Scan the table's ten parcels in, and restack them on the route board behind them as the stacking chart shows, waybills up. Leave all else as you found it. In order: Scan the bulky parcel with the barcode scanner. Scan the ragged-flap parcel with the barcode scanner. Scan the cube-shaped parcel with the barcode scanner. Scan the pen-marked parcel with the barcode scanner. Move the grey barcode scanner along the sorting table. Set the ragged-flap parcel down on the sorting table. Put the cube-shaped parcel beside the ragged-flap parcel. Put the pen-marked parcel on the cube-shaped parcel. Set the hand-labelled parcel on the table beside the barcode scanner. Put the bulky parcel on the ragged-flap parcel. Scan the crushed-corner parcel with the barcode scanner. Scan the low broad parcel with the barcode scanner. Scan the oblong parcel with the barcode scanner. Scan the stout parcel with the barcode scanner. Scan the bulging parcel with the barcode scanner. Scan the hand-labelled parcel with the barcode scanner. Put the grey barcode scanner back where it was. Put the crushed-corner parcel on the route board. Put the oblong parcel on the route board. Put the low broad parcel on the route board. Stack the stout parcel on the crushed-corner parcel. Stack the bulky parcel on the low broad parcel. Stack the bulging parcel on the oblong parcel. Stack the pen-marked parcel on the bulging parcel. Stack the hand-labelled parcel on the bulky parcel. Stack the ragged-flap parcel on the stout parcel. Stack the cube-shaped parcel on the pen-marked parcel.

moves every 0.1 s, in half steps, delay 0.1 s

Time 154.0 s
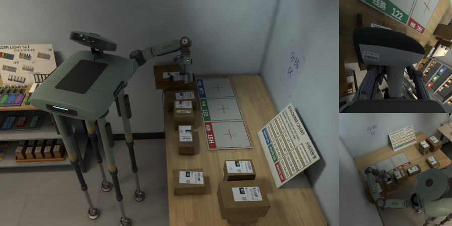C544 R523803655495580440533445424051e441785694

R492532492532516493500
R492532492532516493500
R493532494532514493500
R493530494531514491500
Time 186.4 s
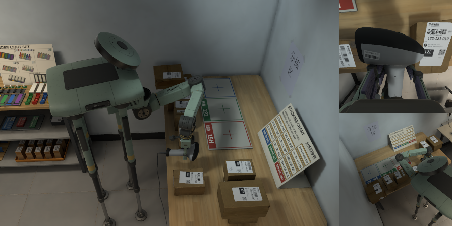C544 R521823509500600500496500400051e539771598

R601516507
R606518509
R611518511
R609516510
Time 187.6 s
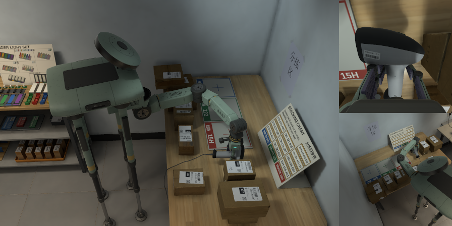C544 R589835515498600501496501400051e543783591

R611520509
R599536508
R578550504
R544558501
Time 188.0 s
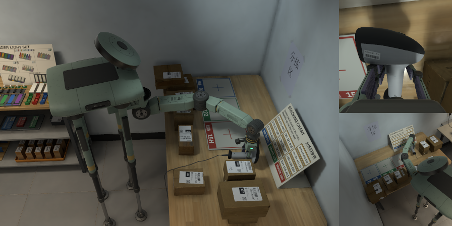C544 R612841517498600500496500400051e545786576

R517554499
R502540499
R500526500
hold
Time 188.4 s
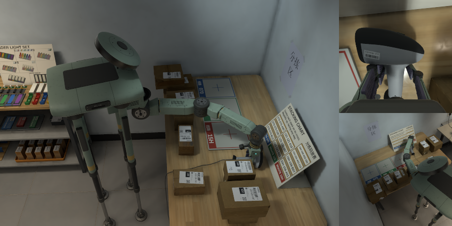C544 R617852517499600501496501400051e545792571

R500508500
hold
hold
R500500500500500500500
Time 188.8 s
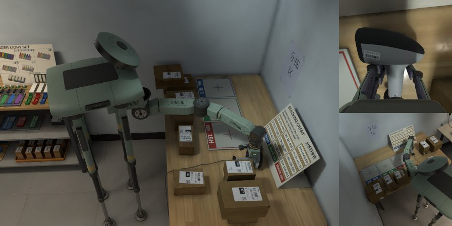C544 R617852517500600501496501400051e545792571

hold
hold
hold
R500498500
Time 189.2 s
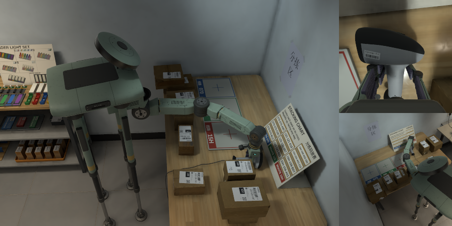C544 R617852517500600501496501400051e545792572

hold
hold
hold
R500500500500500500521
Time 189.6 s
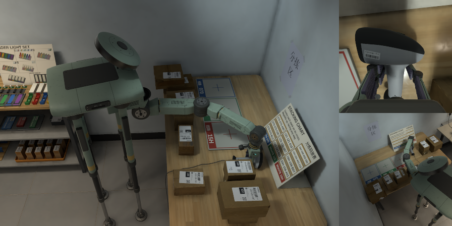C544 R617852518500600501496501400051e545792572

hold
hold
hold
hold
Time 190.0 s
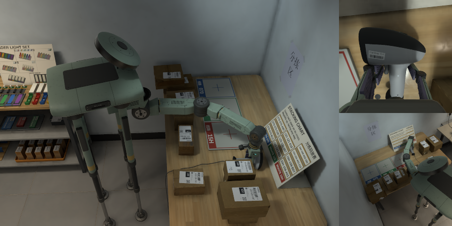C544 R617852518500600501496501400065e545792572

hold
hold
hold
hold
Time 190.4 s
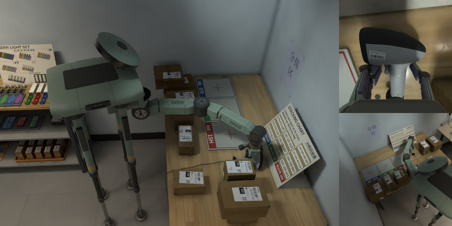C544 R617852518500600501496501400072e545792572

hold
hold
R499480498498500501500
R499458498
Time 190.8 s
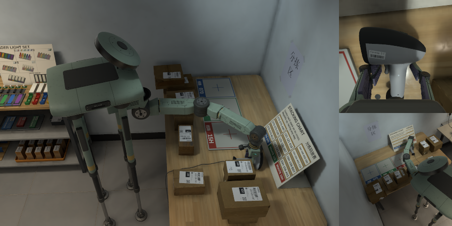C544 R617852518500600501496501400072e545792572

R500442500
R500434500500500500538
R494430507503492501500
R486432517504482500500
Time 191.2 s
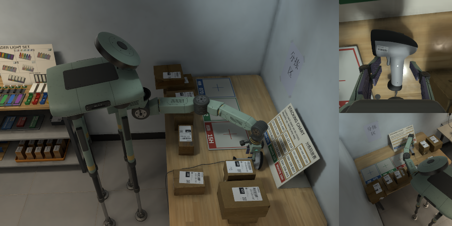C544 R617839517500600500496500400072e545784571

R478456529506472499500
R474482535509464501500
R472494536509462501500
R472494536509462501500
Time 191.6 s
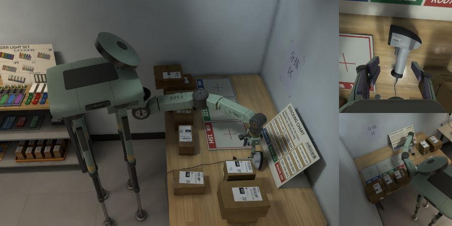C544 R613831523500600505515504401083e544781577

R472494536509464501500
R472494536509464501500
R472494536507464501500
R472494536507464501500
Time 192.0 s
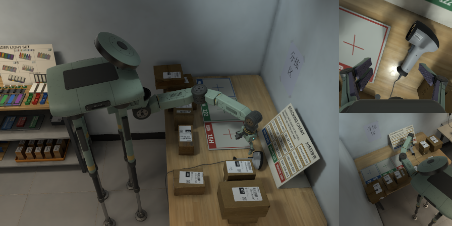C544 R606830532498599512545511412110e542778588

R473496533509462501500
R472494536509462501500
R472494536509464501500e488474527
R472494536509464501500e485468526
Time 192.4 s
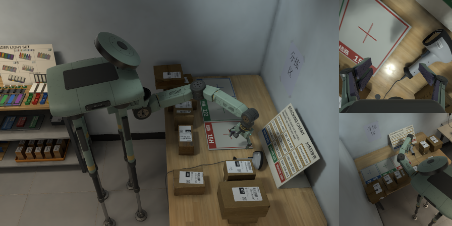C544 R601829538495599516565515426110e541776593

R472494536509462501500e487476525
R470494537507462501500
R470494537507462501500
R471494534509464501500
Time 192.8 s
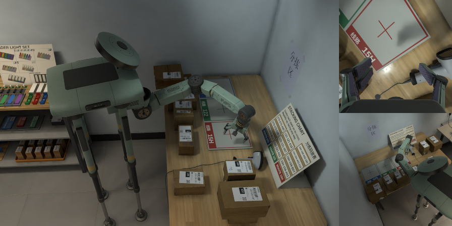C544 R595828546490598520583519448110e538771599

R471494534509464501500
R472494536509464501500
R472492536509462501500
R471494534507462501500
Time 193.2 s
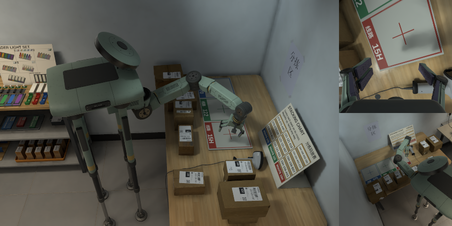C544 R588826554485596522594521474110e535768606

R472494536507462501500
R472494536509464501500
R471494534509464501500
R471494534509462501500
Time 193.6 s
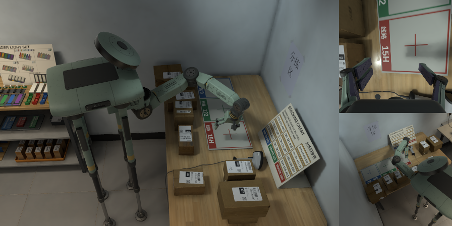C544 R582825562478595523598521503110e532766612

R472494536509464501500
R471494534509464501500
R471494534507464501500
R473494533507464501500
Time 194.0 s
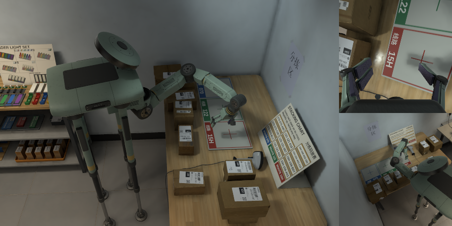C544 R576824569472593522593520532110e527763618

R471494534509462501500
R471494534509462501500e475492528
R472494536509464501500e474496531
R474494535509464501500
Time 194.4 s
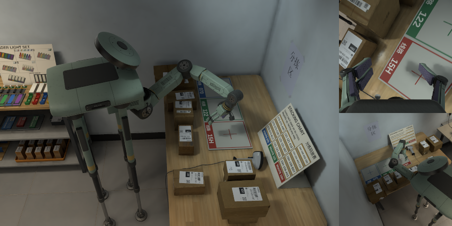C544 R569822577467592519580517558110e522761624

R471492534508464499500
R471494534508464499500
R471494534507462501500
R474494535507462501500
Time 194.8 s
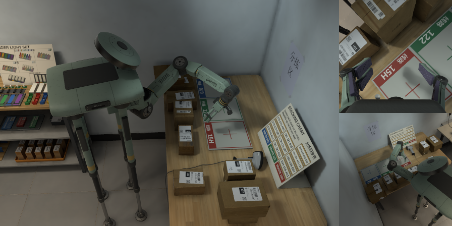C544 R563821584463592515561512578110e515758631

R473494533509464501500
R471494534509464501500
R472494536509462501500e462496529
R471494534507462501500e462500529
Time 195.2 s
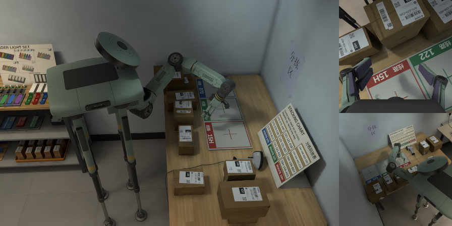C544 R557820592459591510537507593110e507755636

R471494534507464501500e464512533
R471494534509464501500e462512534
R473496533508464499500e461500525
R475494533508464499500e458490518
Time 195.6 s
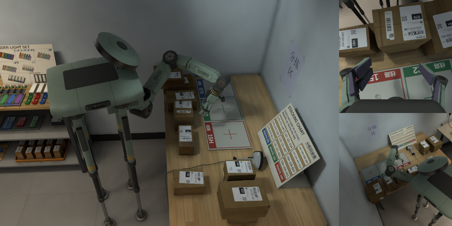C544 R550818600457590503506500600110e497756644

R479494527507472501500e468502518
R484496520505480502500e481520521
R491500510503490501500e491518515
hold
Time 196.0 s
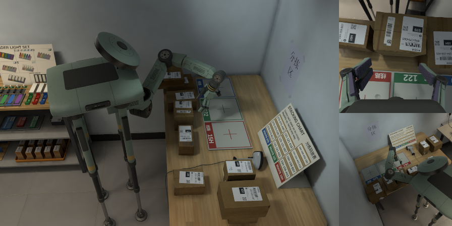C544 R546817605458591499488496599110e492757647

R500500500500500500500
hold
R500504500
R498526501
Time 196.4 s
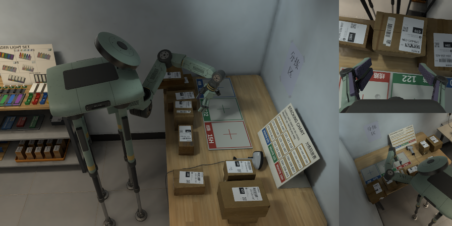C544 R546818606458591498486496599110e492758648

R498550501
R498570501
R497582499
R496588500
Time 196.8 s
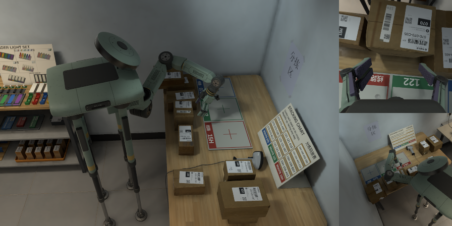C544 R545832606457590498486495599110e493765650

R496584500
R493578499
R487566499
R477544501
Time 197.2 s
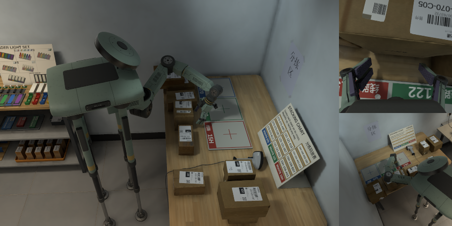C544 R544849606457590498486495599110e495773652

R467522499
R461508499
R456504499
R454502498
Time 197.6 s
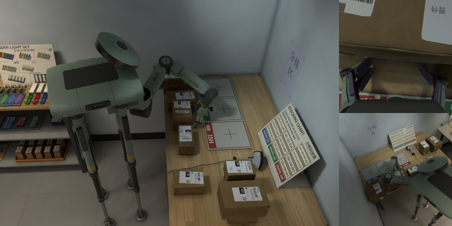C544 R537852605458591498486495599110e491773654

R451500497
R451500497
R451500497
R451500497
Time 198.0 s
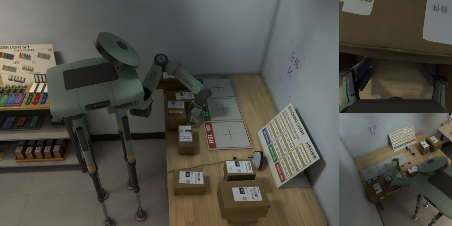C544 R525852605458591498486495599110e481771657

R454500498
R458500498
R463500501
R470500500
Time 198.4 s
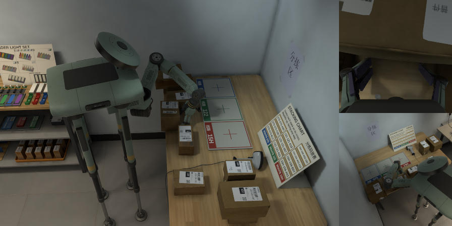C544 R517852604458591498486495599110e476770658

R478500499
R487500499
hold
hold
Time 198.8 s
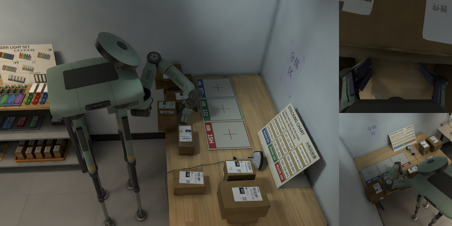C544 R513852604458591498486495599110e472769659

hold
R515488500
R529472501
R524444501
R511422500
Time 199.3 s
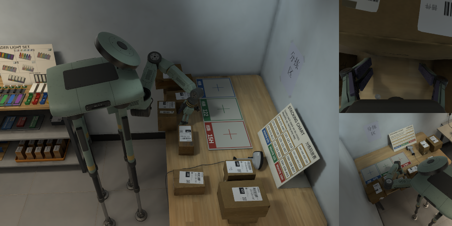C544 R516849605457590498486496599110e473768658

R504406500
R503404501e479468492
R503404501e487494499
R503404501e491494499
